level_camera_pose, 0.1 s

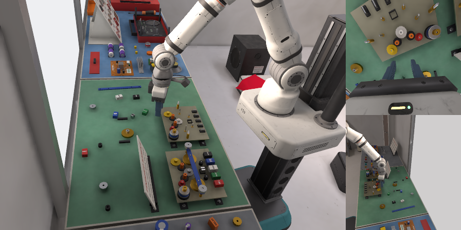R 16 655 832, 1 100 0, -14 1 -99, 41. Base. Camera 730, 7 63 77, 99 -10 0
R504664458501600500486501401041 B500500500

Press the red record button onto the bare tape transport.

R494664450501600501492501400041
